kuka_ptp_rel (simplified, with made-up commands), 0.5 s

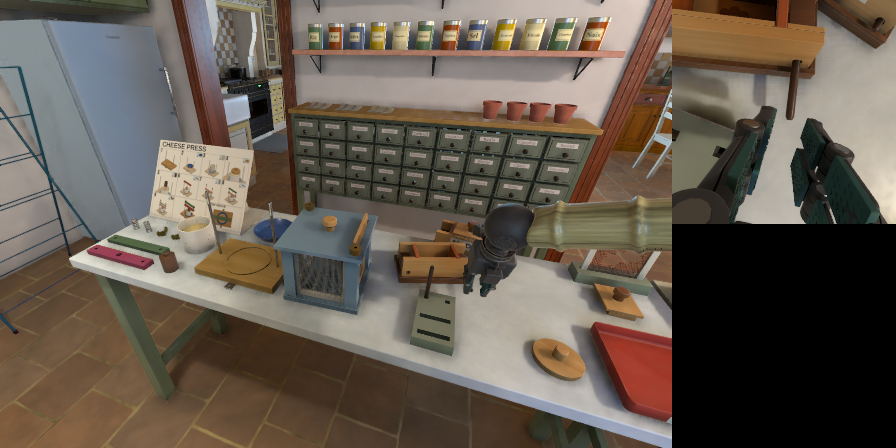R joints 131 49 43 117 84 58 73, 740 -267 80, 39 -5 -92, -13 -99 0, 27. Torso joints 508. Base. Camera 139 9 581, 86 10 -51, 11 -99 0

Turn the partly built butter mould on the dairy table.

PTP_REL {A1 -3.29, A2 -4.33, A3 3.91, A4 -11.81, A5 2.80, A6 -5.52, A7 -14.84}
GRIP(36.0)
SET_torso({t1 -1.1})
